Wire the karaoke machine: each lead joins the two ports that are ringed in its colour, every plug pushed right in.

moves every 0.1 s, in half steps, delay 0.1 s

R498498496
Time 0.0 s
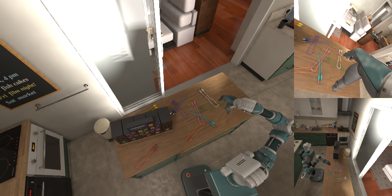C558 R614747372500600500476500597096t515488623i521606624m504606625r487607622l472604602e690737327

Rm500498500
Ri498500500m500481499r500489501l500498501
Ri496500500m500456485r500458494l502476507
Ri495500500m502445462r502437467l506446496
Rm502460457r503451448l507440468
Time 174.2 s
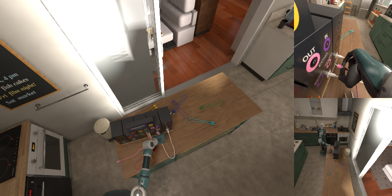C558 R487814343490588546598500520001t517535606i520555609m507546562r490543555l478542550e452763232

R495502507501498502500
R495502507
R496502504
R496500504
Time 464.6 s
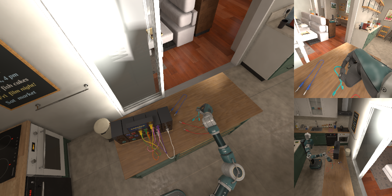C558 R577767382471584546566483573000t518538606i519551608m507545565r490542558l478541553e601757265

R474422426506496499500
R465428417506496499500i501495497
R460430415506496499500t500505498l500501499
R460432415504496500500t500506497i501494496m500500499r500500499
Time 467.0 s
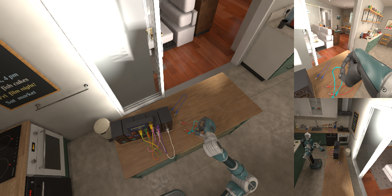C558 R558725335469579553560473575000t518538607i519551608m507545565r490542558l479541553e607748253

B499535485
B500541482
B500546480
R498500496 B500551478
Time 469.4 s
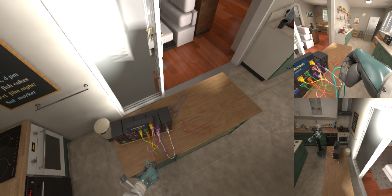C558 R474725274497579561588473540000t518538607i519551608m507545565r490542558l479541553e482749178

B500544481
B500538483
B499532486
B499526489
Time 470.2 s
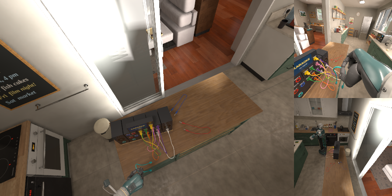C558 R457725267502579561591473532000t518538607i519551608m507545565r490542558l479541553e456749171

hold
hold
hold
hold
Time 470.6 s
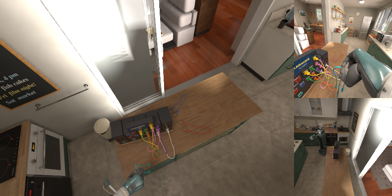C558 R457725267502579561591473532000t518538607i519551608m507545565r490542558l479541553e456749171

hold
R494500501
R491504504
R483508511499502498500
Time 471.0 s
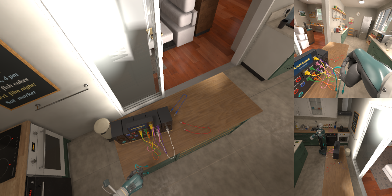C558 R456725267502579561591473532000t518538607i519551608m507545565r490542558l479541553e456749171

R475512517498502496500
R465516524498502496500
R461520529497504495500
R453526535497504495500
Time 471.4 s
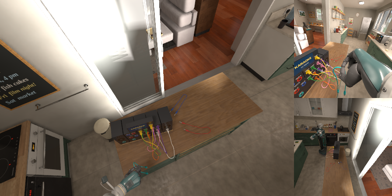C558 R452728271504580560591472531000t518538607i519551608m507545565r490542558l479541553e455748174

R445530541496504493500
R438534549496504493500
R429538556496506493500
R423542561496506491500
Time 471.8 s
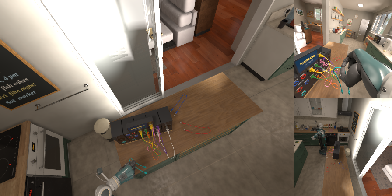C558 R442734279509581558590468529000t518538607i519551608m507545565r490542558l479541553e453747184

R421544562496506491500
R423544561497506490500
R426542557497506490500e459484570
R434536551496506493500e459470556
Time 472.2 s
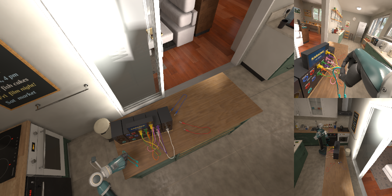C558 R427743292517581556589464526000t518538607i519551608m507545565r490542558l479541553e446746200

R441528543496504493500e460462545
R449526537497504495500e463466537
R456524533497502495500e466470530
R464530527498502496500e471478526
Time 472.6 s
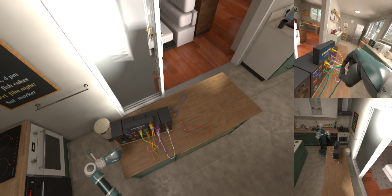C558 R416751302523582553588460524000t518538607i519551608m507545565r490542558l479541553e438739211

R471540519e479488520
R483562511499502498500e490508516
R496578502
R514588488498500501500
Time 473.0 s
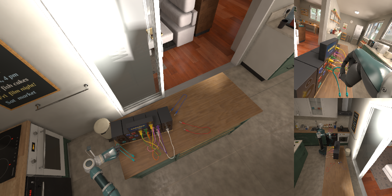C558 R411759307525582552588458523000t518538607i519551608m507545565r490542558l479541553e433736215

R533588472498500505500
R553582458497500508500
R564576450496500509500
R571572446494500510500
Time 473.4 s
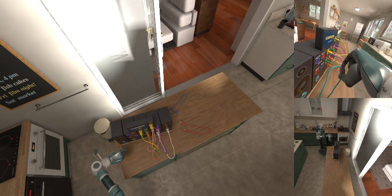C558 R417778302523583550589461524000t518537607i519551608m507545565r490542558l479541553e440744211

R571570446495500512500
R570574447494500514500
R567578451493500517500
R565582452491500518500
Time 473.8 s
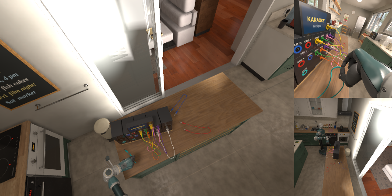C558 R432793292516587547592470525000t518538607i519551608m507545565r490542558l479541553e450752196

R562584453492500520500
R562586453491500522500
R560586454491500522500
R557582458490500521500
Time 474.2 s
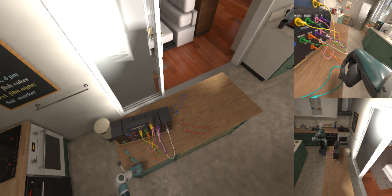C558 R444811282503591542595485526000t518538607i519551608m507545565r490542558l479541553e455759181

R552578461493500517500
R546572466495500512500
R538564469
R531558473
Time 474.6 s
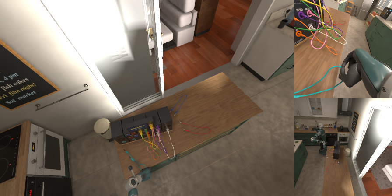C558 R455827274491593537596499527000t518538607i519551608m507545565r490542558l479541553e457763171

R530556476500500500500
R525552478
R522544482
R515530486
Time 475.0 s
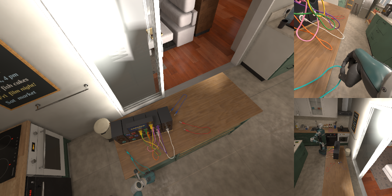C558 R462839269490593536596500527000t518537607i519551608m507545565r490542558l479541553e457765168

R510518488
R504508494
hold
hold
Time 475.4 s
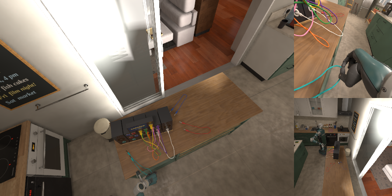C558 R465844267490593536596500527000t518537607i519551608m507545565r490542558l479541553e457766167

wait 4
R498498501
hold
hold
hold
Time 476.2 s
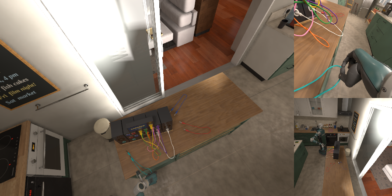C558 R465844268490593536596500527000t518537607i519551608m507545565r490542558l479541553e457766168

Rt500504498i501496497
Rt500500499i500501498m499500502r500499502l500500501
Rt500494499i499510499m499498504r500498503l501498503
Rt499489501i498516500m500499508r500499507l500499505
Rt499489502i498514501r500499506
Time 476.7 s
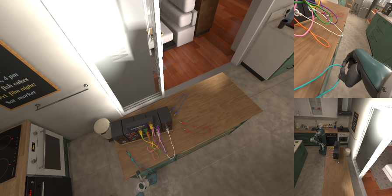C558 R465844268490593536596500527000t518536606i519554607m506544567r490541560l479540554e457766168

Rt500494500m500500505l500500503
Rt500498499
Rl500500502
hold
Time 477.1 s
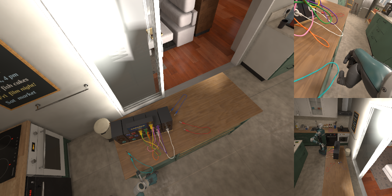C558 R465844268490593536596500527014t517526606i517567608m506543574r490540566l479539558e457766168

hold
hold
R497494499
R497486499
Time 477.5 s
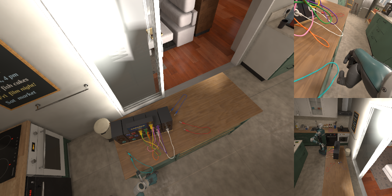C558 R465844268490593536596500527014t517526606i517568608m506543574r490540566l478539560e457766168

R497474499
R496464497
R496452497
R499448498
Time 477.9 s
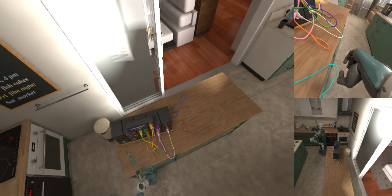C558 R465840268490593536596500527014t517526606i517568608m506543574r490540566l478539560e457765166

R497454499
R497466499
R497482499
hold
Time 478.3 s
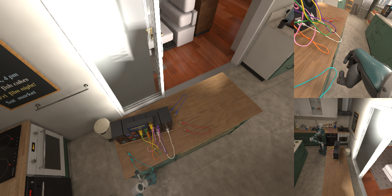C558 R465831268490593536596500527014t517526606i517568608m506543574r490540566l478539560e457764164

hold
hold
R488498504500498500500
R476500510503494501500
R457504522504488503500
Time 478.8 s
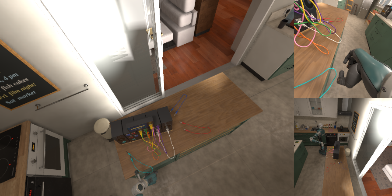C558 R464830268490593536596500527014t517526606i517568608m506543574r490540566l478539560e457764164

R442506531505484502500
R429510542506480504500e498500537
R426512548509478504500e497498542
R424512554509476504500
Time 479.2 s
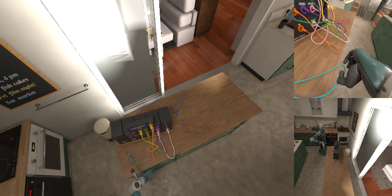C558 R454832274484591538593500537014t517526606i517568608m506543574r490540566l478539560e457764169

R423514552509476504500
R423514552508476507500
R423512552508474507500
R422512555510474506500
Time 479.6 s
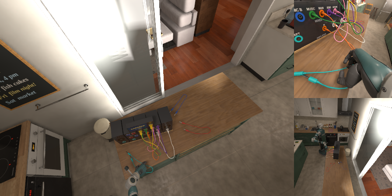C558 R438835285474588540585501552014t517526606i517568608m506543574r490540566l478539560e456766179

R424514554509476504500
R430514548509478504500
R438510542506482504500e484508544
R454506530506486504500e488502533
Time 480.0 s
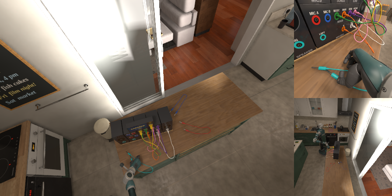C558 R422838296464585539575501567014t517526606i517568608m506543574r490540566l478539560e453769189

R469502518504490503500e491502522
R487502506
R494498501
hold
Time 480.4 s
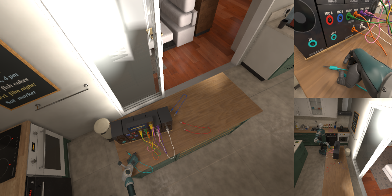C558 R416839301459583538569501572014t517526606i517568608m506543574r490540566l478539560e451769194

hold
R490506507
R479512517502500499500
R470522524
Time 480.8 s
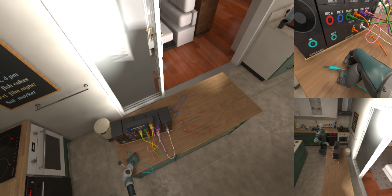C558 R415839301459583539570501572014t517526606i517568608m506543574r490540566l478539560e450770195

R468528525501500497500
R476526519
R488516508
R496506502
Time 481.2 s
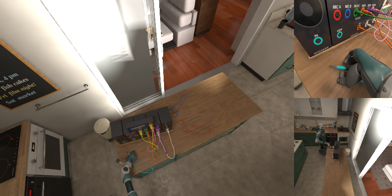C558 R410845307460583539569500572014t517526606i517568608m506543574r490540566l478539560e447774201

hold
R497500499
hold
hold
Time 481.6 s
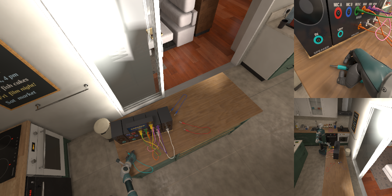C558 R410846307460583539569499572014t517526606i517568608m506543574r490540566l478539560e446774202

hold
hold
R499502498
R499504498
R497506499
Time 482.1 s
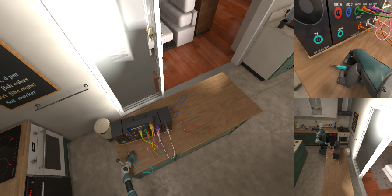C558 R410846307460583539569499572014t517526606i517568608m506543574r490540566l478539560e446774202

R497504499
R496506497
R496506497l501500500
R497498499r500500501
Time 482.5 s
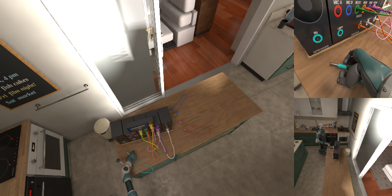C558 R410847307460583539569499572014t517526606i517568608m506543574r490540566l478539560e446775202

hold
hold
Rl500499500
hold
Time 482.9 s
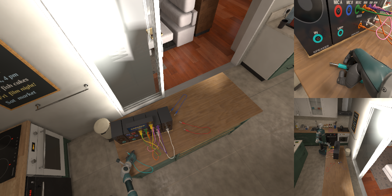C558 R410847307460583539569499572014t517526606i517568608m506543574r490540566l479539560e446775202

hold
Ri500499500l500500499
R498500496t500505500i501495500
hold
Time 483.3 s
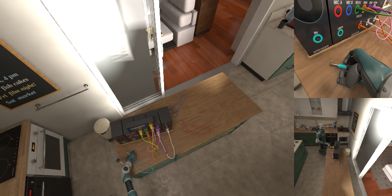C558 R410847307460583539569499572014t517526606i517567608m506543574r490540566l479539560e446775202

Ri500495500
Ri500495500
Rt500501500i500495500
Rt500502500i501495499
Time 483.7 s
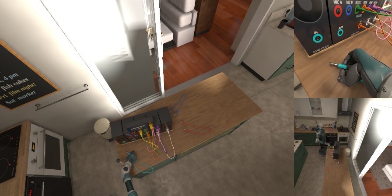C558 R410847307460583539569499572005t517531606i518561608m506543574r490540566l479539559e446775202

Rt500503500i501494499
R497502499t500501500i500498499
R497504499t501505498i501494497m500500498r500501498l500501499
R497506499t501509496i502491495m500500497r500500497l501500497
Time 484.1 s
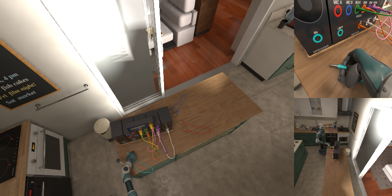C558 R410847307460583539569499572003t517532606i518558608m506543574r490540566l479539559e446775202

Rt501510496i502490495m500500497r500500497l501500497
Rm500500497r500500497l501500497
R497506499m500500497r500500497
Rm500500497r500500497l500500498
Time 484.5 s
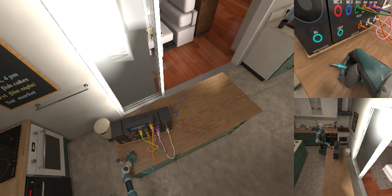C558 R410847307460583539569499572001t518533606i519557608m506543570r490540562l479539556e446775202

Rt500509496m500500497r500500497l500500498
hold
Rm500500497r500501497l500501498
hold
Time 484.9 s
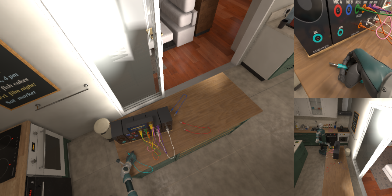C558 R410847307460583539569499572001t518534606i519557608m506543567r491540559l479540553e446775202

R499508498m500500497
Rm500501498r499501499l500501499
R499506498
hold
Rt500509496i502490495m500501499r500501499l500501499
hold
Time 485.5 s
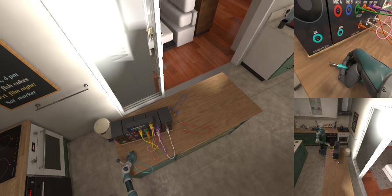C558 R410847307460583539569499572002t518534606i519557608m506544563r490542557l478541551e446775202

R497498499
Rt500513493i501486492r500501499
R497496499t501514492
R499488498t501513494i501487493
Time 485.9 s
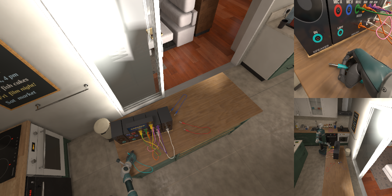C558 R410847307460583539569500572002t518534606i521557608m506545563r490543556l478542551e446775202

R499474498500502500500t501511495i500488494
R504464503500508500500t500507497i500492496
R510462506497518499500
R519466511495528498500
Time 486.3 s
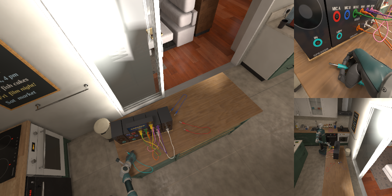C558 R411842307462583540572500569002t518534606i518557608m506545563r490543556l478542551e447773202

R523468515494534496500
R529472517494536496500
R530476516494538496500
R531482518492540497500
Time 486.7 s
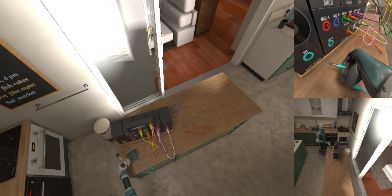C558 R417837311473586544586501550002t518534607i518557608m506545563r490543556l478542551e445771205

R534490519492540497500
R535496520494538496500
R533498521494534496500
R522498527494528496500
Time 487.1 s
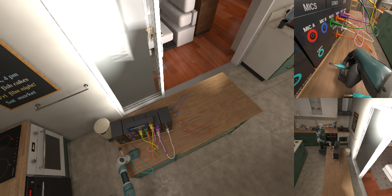C558 R425835315487588545597501525002t518534607i518557608m506545563r490543556l478542551e440771213

R509496536496518497500
R499496534499510498500
R495498525
R496498513
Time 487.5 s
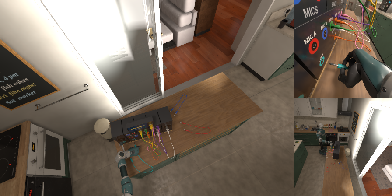C558 R427835322493590544599501513002t518534607i518557608m506545563r490543556l478542551e433771221

R496498504
hold
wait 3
R496498500
R496498504
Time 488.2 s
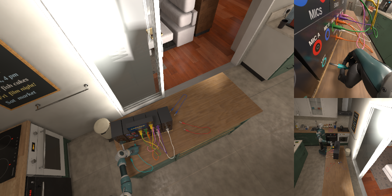C558 R427835324494590544599501513002t518534607i518557608m506545563r490543556l478542551e431772222

R495498507500502500500
R495498507
R494498505
R494498505
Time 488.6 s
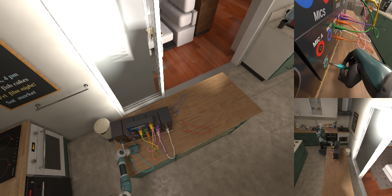C558 R426835325494590544599501512002t518534607i518557608m506545563r490543556l478542551e430772223

R496500504498502501500
R496500504
R496498504500500500500
R495498507
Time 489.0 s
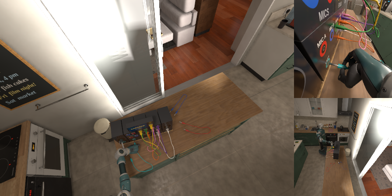C558 R426835327494590543599501512002t518534607i518557608m506545563r490543556l478542551e428772225

R496498506
R496498506
R496496504503500501500
R495496507t502509496i502491495
